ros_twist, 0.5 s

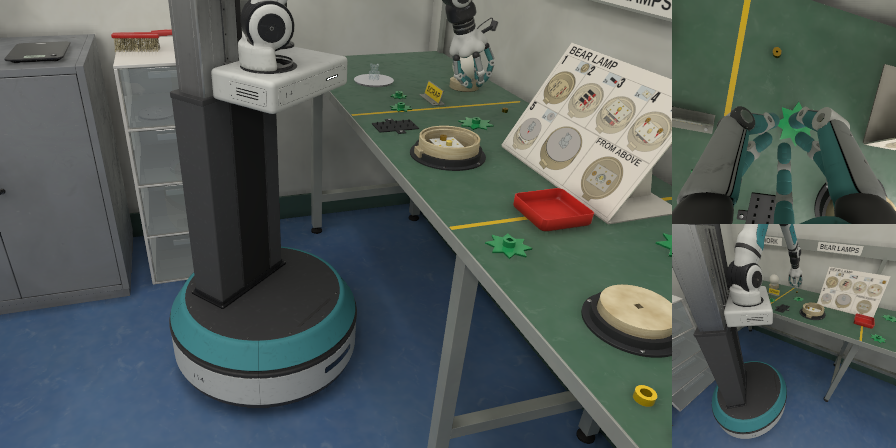R 441 464 920, 23 27 -93, 19 -95 -23, 30, tips 0 -23 147, 22 -7 146, 13 18 147, -13 19 147, -22 -7 147. Base. Camera 1022 -1100 1387, -48 71 -51, 82 57 2

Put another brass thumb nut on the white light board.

twist: {linear: {x: -0.001, y: -0.001, z: 0.001}, angular: {x: 0.00, y: 0.00, z: 0.00}}
gripper: {position: 0.030}
thumb: {thumb_x: 0.000, thumb_y: 0.000, thumb_z: 0.000}
index: {index_x: 0.000, index_y: 0.000, index_z: 0.000}
middle: {middle_x: 0.000, middle_y: 0.000, middle_z: 0.000}
ring: {ring_x: 0.000, ring_y: 0.000, ring_z: 0.000}
little: {little_x: 0.000, little_y: 0.000, little_z: 0.000}
cmd_vel: {linear: {x: -0.024, y: 0.075}, angular: {z: 0.000}}
